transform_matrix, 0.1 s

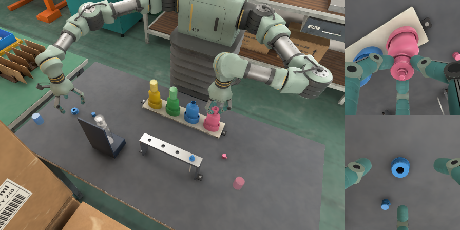R 598 -458 66, 0 0 -100, -100 -8 0, 90, tips 0 -53 147, 46 26 147, -46 27 147. L 388 182 141, 0 0 -100, 0 100 0, 25, tips 0 20 146, 18 -11 146, -18 -10 146. Base. Camera 1012 274 861, -56 -26 -79, -44 90 1
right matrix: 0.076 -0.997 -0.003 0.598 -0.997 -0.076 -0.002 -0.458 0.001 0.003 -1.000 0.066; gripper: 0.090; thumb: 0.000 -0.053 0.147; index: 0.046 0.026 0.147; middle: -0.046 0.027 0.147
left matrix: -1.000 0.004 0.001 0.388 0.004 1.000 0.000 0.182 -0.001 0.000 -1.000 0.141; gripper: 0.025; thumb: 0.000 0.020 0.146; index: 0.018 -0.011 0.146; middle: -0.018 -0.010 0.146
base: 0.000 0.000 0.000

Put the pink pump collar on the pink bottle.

right matrix: 0.076 -0.997 -0.004 0.599 -0.997 -0.076 -0.003 -0.458 0.003 0.004 -1.000 0.065; gripper: 0.091
left matrix: -0.791 0.612 0.000 0.389 0.612 0.791 0.000 0.183 0.000 0.000 -1.000 0.138; gripper: 0.010; thumb: 0.000 0.011 0.142; index: 0.006 -0.003 0.140; middle: -0.007 -0.004 0.141
